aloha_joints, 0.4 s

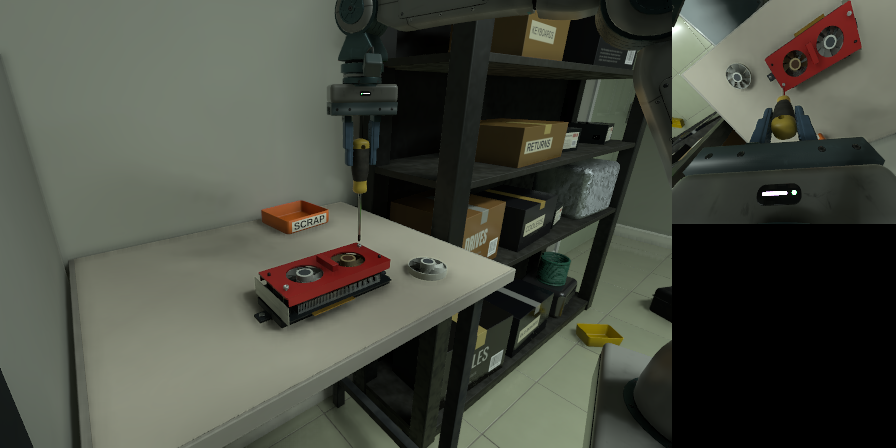R joints -1 21 6 73 -2 87 48, 579 45 224, -1 0 -100, 65 76 -1, 31. Torso joints 340. Base. Camera 229 559 332, 58 -74 -35, -78 -62 0
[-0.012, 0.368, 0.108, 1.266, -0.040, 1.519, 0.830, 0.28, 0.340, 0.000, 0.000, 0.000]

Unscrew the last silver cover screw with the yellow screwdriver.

[-0.089, 0.369, -0.004, 1.267, 0.003, 1.519, 1.692, 0.00, 0.342, 0.000, 0.000, 0.000]
